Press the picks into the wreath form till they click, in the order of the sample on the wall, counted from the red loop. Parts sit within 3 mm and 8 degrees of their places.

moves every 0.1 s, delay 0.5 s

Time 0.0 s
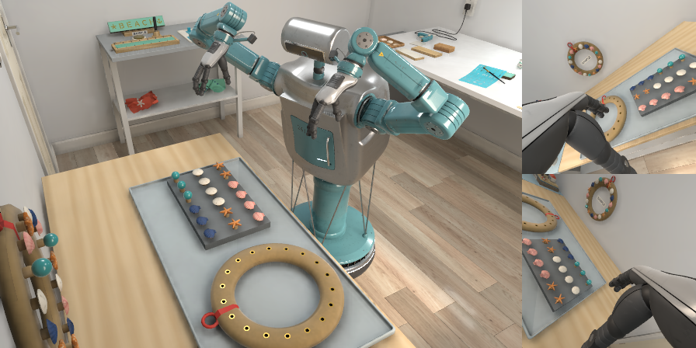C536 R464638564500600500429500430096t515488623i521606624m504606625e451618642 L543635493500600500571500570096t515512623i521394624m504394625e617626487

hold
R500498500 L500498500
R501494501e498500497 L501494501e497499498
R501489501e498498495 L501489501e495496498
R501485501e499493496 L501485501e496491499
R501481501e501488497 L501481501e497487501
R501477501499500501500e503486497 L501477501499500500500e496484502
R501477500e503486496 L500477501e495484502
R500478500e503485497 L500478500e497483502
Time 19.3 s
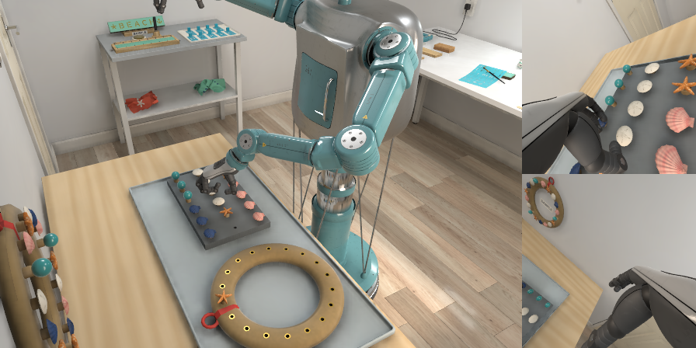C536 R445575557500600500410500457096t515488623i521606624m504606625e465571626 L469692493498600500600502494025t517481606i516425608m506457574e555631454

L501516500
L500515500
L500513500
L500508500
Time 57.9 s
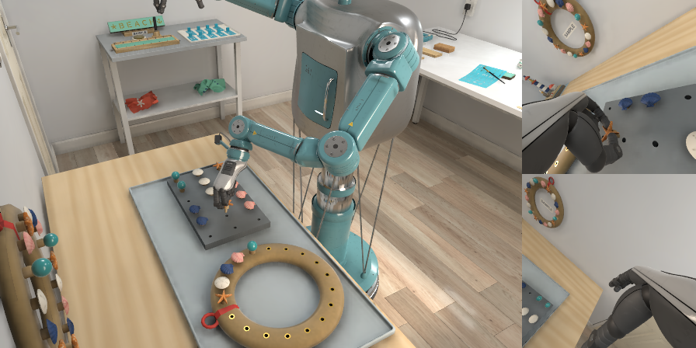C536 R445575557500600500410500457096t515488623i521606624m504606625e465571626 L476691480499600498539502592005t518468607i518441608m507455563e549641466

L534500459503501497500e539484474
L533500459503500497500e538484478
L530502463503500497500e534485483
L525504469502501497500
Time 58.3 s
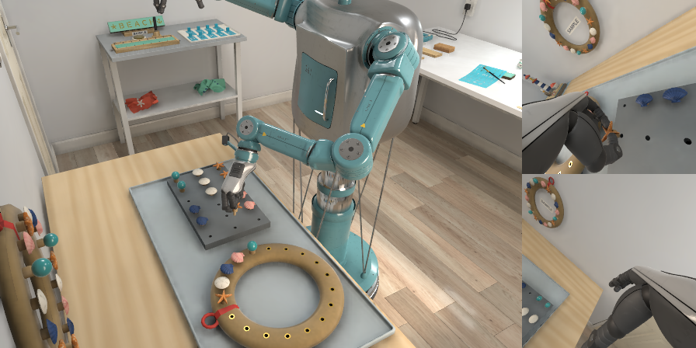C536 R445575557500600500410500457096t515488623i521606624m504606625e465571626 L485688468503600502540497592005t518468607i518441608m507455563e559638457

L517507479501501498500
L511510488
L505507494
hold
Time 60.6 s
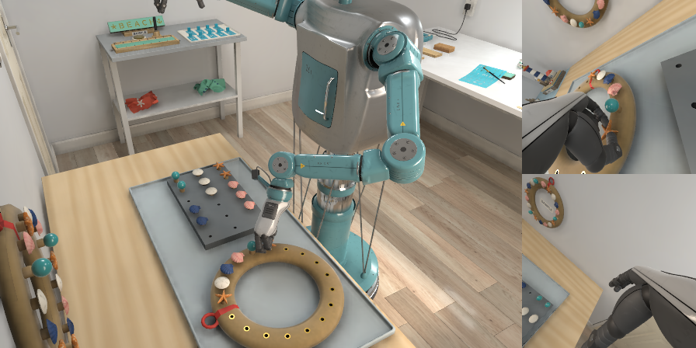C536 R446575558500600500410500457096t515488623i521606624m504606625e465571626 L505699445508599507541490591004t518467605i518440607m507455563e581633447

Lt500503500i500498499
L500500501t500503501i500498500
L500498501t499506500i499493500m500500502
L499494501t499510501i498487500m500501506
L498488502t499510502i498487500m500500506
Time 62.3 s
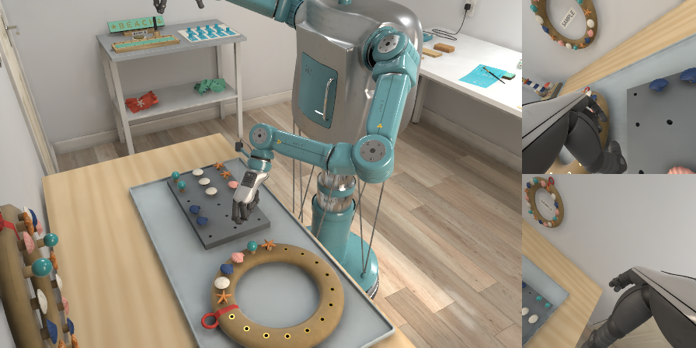C536 R445575557500600500410500457096t515488623i521606624m504606625e465571626 L488690469505600504547494588025t516481606i516425607m507457574e562638455

L472500541498503502500e470499531
L474500537499503502500e474499530
L478501531499502502500e480499527
L486506520
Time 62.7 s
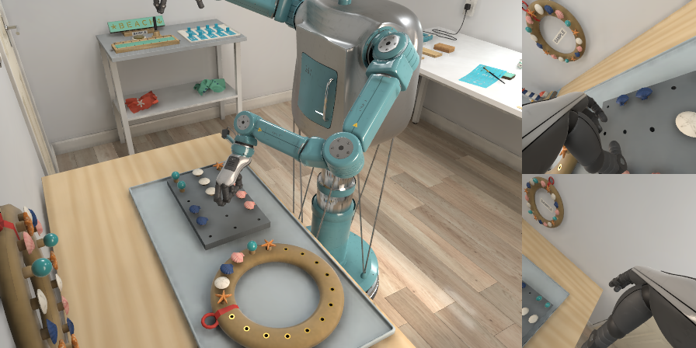C536 R445575557500600500410500457096t515488623i521606624m504606625e465571626 L475689488503600501551498586025t516481606i516425607m507457574e547641467

L494510509500501501500
L499508502
hold
hold
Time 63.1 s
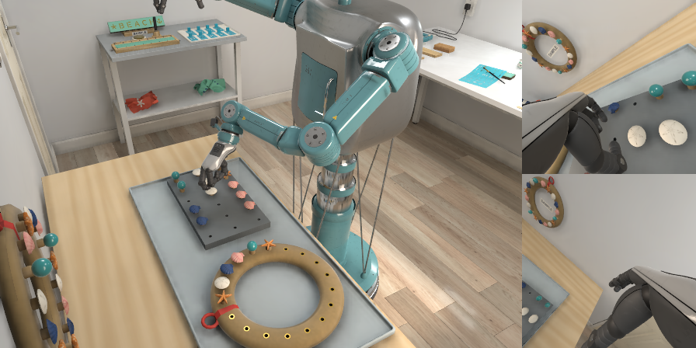C536 R445575557500600500410500457096t515488623i521606624m504606625e465571626 L464690504500600499554501584025t516481606i516425607m507457574e536641481

hold
L500507500
L500514500
L500517500
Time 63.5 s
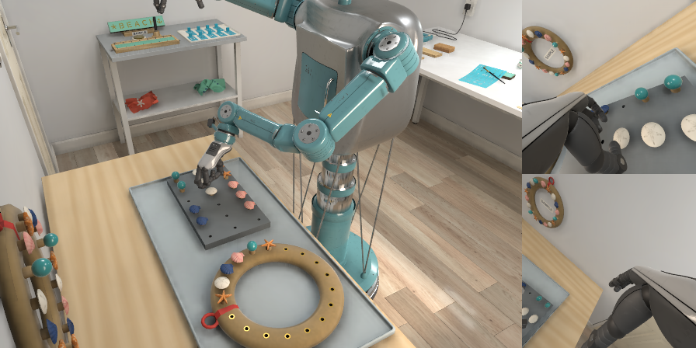C536 R445575557500600500410500457096t515488623i521606624m504606625e465571626 L462692506499600498555502584025t516481606i516425607m507457574e535642483

L500516500
L500512499
L500508500
hold
L500501500
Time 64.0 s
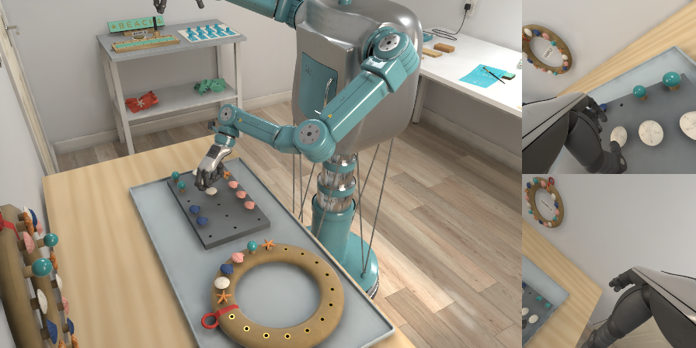C536 R445575557500600500410500457096t515488623i521606624m504606625e465571626 L462696506499600499555502584025t516481606i516425607m507457574e536643485

hold
hold
Lt501495500i501505500
Lt501490500i501511500
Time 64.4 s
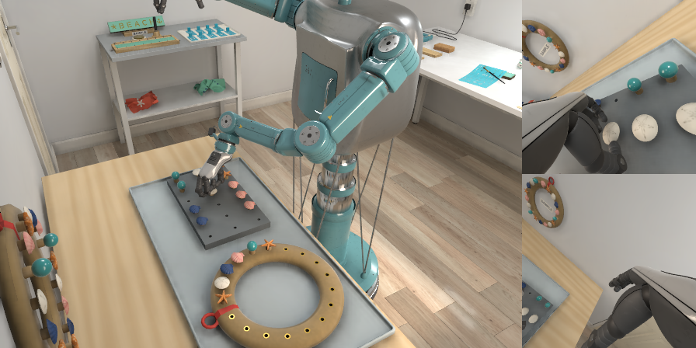C536 R445575557500600500410500457096t515488623i521606624m504606625e465571626 L462701506499600499555502584025t516481606i516425607m507457574e536644486

Lt501490500i501511500
Lt500494500i500502500
Lt499503499
Lt500502499i501503498m500500497
hold
Lt501498500i501504499m500500497
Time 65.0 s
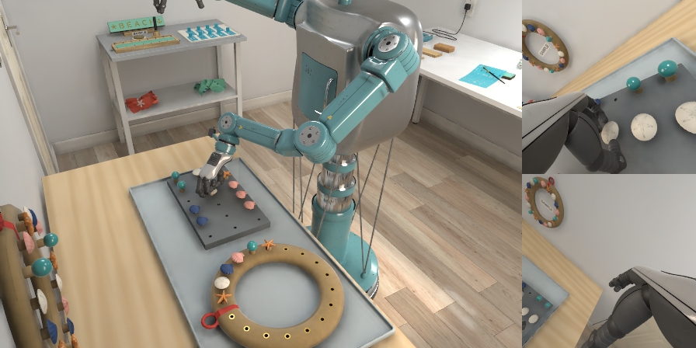C536 R445575557500600500410500457096t515488623i521606624m504606625e465571626 L462701506499600499555502584017t517476606i517431608m507457574e536644486

L501500500t501497499m500500497
L500498500t500497499m500500497
L500495500i500504499m500500497
L500491500m500500497
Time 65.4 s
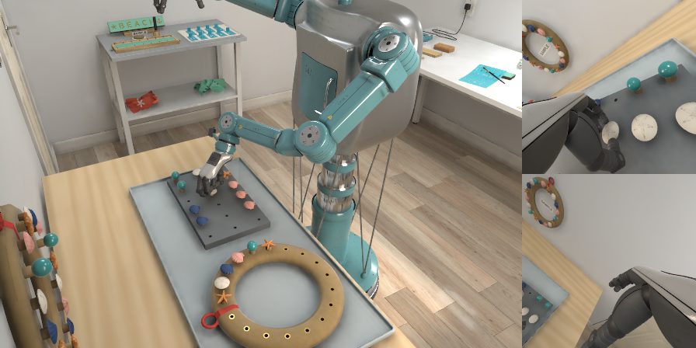C536 R445575557500600500410500457096t515488623i521606624m504606625e465571626 L462701506499600499555502584018t516477606i517432607m507457572e536644486

L500487500t500498499m500500497
L500483500
L500485500
Lm500499499
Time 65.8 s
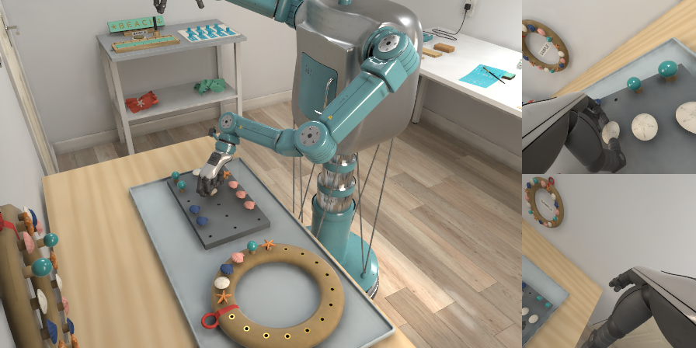C536 R445575557500600500410500457096t515488623i521606624m504606625e465571626 L462700506499600499555502584017t517476606i518432608m507457569e536644485

hold
hold
L504493495e501496491
L509487489e506495483
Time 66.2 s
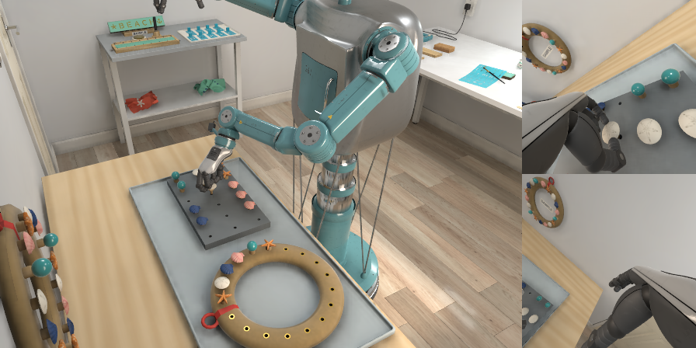C536 R445575557500600500410500457096t515488623i521606624m504606625e465571626 L462694506499600499555502584017t517476607i517432608m507457565e536643484

L517489480e515498476
L525493472e523500470
L531497465e531500464
L534499461500501500500e537498463
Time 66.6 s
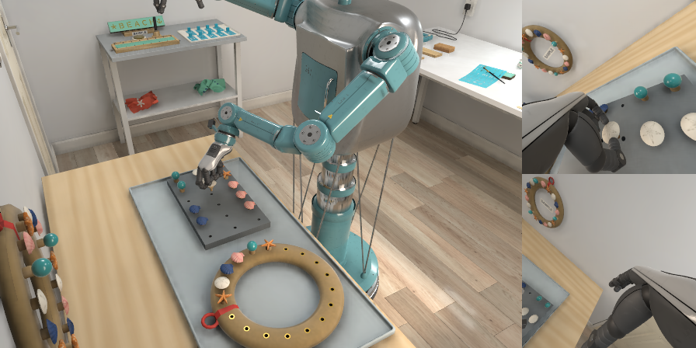C536 R445575557500600500410500457096t515488623i521606624m504606625e465571626 L463693506499600499555502584017t517476607i517432608m507456565e536642482

L535500460e541496464
L536500460501500500500e542493467
L536500459501500500500e544490469
L535501459e545486471
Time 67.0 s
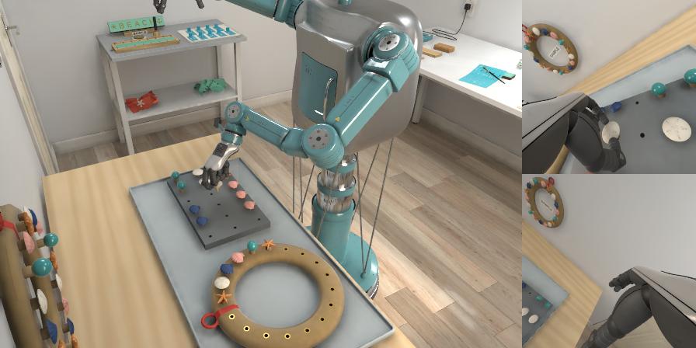C536 R445575557500600500410500457096t515488623i521606624m504606625e465571626 L473689494499600499555502584017t517476607i517432608m507456565e545641470

L535501460e545483475
L535500460500500500500e546480478
L536500460e546477481
L535500460e545474483
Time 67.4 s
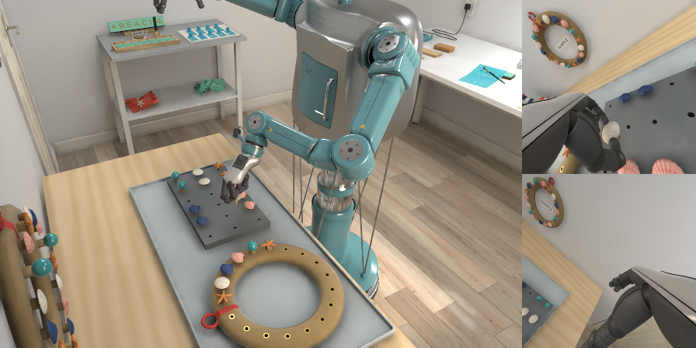C536 R445575557500600500410500457096t515488623i521606624m504606625e465571626 L486689478498600499555502583017t517476607i517432608m507456565e563638455

L532501464500501500500
L527503470
L518507479
L510510487
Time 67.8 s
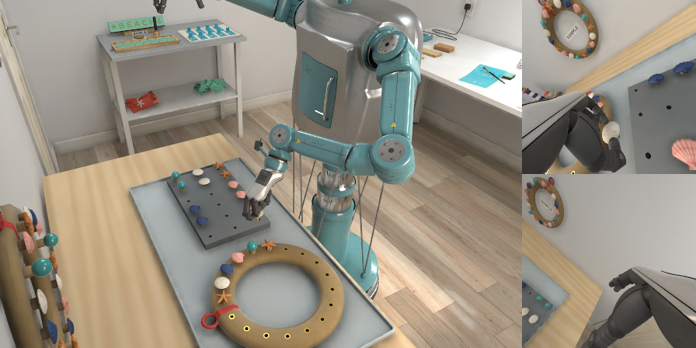C536 R445575557500600500410500457096t515488623i521606624m504606625e465571626 L502689461498600500556502583017t517476607i517432608m507456565e583630445

L505508494
hold
hold
hold
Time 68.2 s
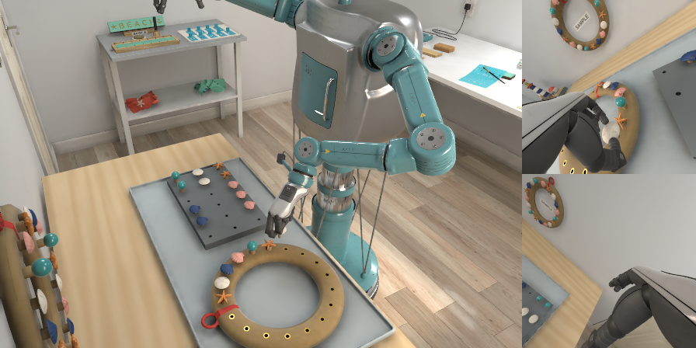C536 R445575557500600500410500457096t515488623i521606624m504606625e465571626 L514690446498600500557502582017t517476607i517432608m507456565e596621441

L499500500500500501500
L499501500
L500504501
L500507501
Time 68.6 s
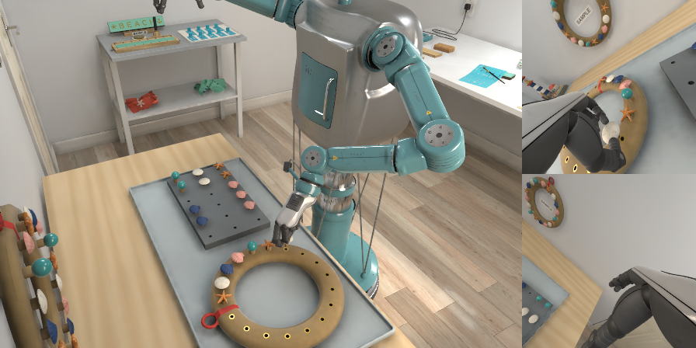C536 R445575557500600500410500457096t515488623i521606624m504606625e465571626 L516692444498600500556502583017t517476607i517432608m507456565e598621441

L500509500
L500510500
L500510500
L500511500
L501512501
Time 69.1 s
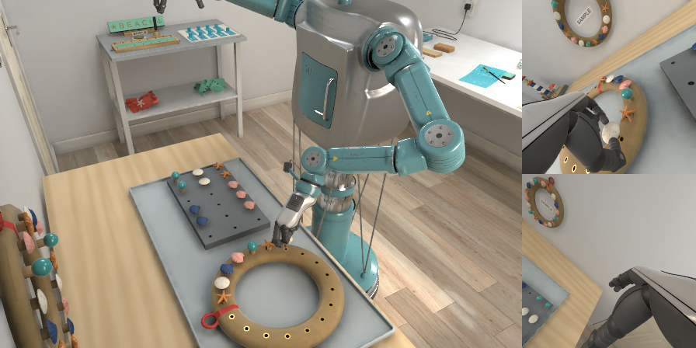C536 R445575557500600500410500457096t515488623i521606624m504606625e465571626 L516694444497600500556502583017t517476607i517432608m507456565e597622442

L502512501
L502510501
hold
hold
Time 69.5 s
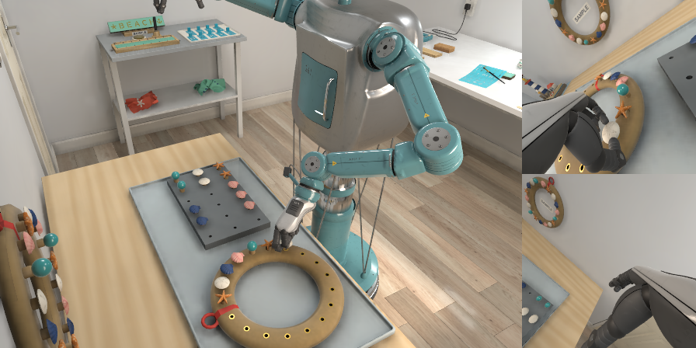C536 R445575557500600500410500457096t515488623i521606624m504606625e465571626 L516698444497600500556502583017t517476607i517432608m507456565e597624442

hold
L500505501i501504500
L500501500t500499500i500502500
L499500500t500501500i500499500
